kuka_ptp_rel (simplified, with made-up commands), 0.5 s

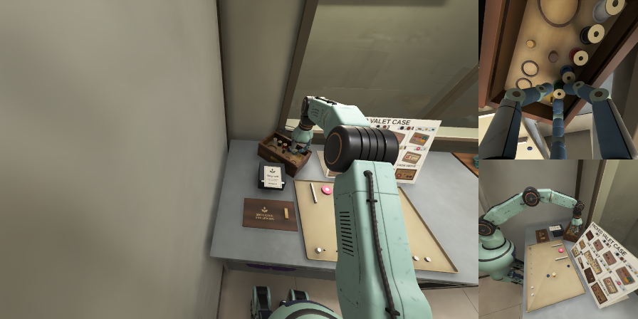R joints 2 51 52 0 67 39, 657 -25 81, 4 0 -100, 75 -66 3, 22, tips 0 -19 147, 16 9 146, -17 10 147. Torso joints 268. Base. Camera 51 217 665, 66 6 -75, 9 -100 0

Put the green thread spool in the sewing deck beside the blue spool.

PTP_REL {A1 2.31, A2 -5.97, A3 6.95, A4 0.44, A5 -0.38, A6 -5.51}
GRIP(24.6)
SET_thumb({thumb_x 0.0, thumb_y -1.3, thumb_z 0.0})
SET_index({index_x 0.3, index_y 0.0, index_z 0.5})
SET_middle({middle_x -1.2, middle_y 0.5, middle_z 0.2})
